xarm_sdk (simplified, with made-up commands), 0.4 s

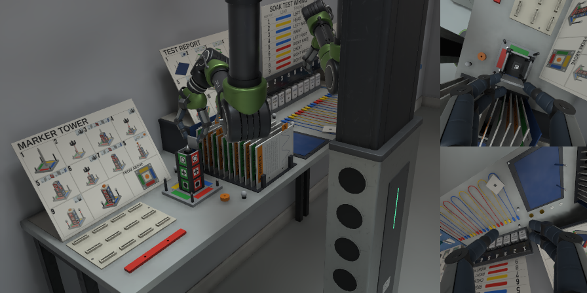R 329 -517 263, 29 -11 -95, 34 94 0, 50, tips 0 -34 145, 12 33 146, -12 33 146. L 435 51 174, -5 18 -98, 96 28 1, 30, tips 0 24 145, 12 -28 147, -12 -19 145. Base. Camera -462 914 715, 61 -67 -43, -76 -65 -6
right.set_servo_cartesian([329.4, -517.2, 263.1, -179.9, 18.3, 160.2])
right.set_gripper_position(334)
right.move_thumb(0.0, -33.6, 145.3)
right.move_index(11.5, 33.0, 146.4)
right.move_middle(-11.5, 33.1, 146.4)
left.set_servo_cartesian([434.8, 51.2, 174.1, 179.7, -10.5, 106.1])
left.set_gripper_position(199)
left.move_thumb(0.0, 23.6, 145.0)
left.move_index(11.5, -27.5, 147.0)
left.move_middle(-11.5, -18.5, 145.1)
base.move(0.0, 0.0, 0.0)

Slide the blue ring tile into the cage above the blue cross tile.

right.set_servo_cartesian([329.0, -517.0, 263.3, -179.9, 18.2, 160.2])
right.set_gripper_position(333)
right.move_thumb(0.0, -33.5, 145.4)
right.move_index(11.5, 33.1, 146.3)
right.move_middle(-11.5, 32.9, 146.4)
left.set_servo_cartesian([433.1, 51.2, 155.8, 179.7, -10.6, 103.8])
left.set_gripper_position(100)
left.move_thumb(0.0, 17.5, 142.8)
left.move_index(11.5, -15.7, 144.1)
left.move_middle(-11.5, -18.4, 145.2)
base.move(-0.1, 0.1, 0.0)
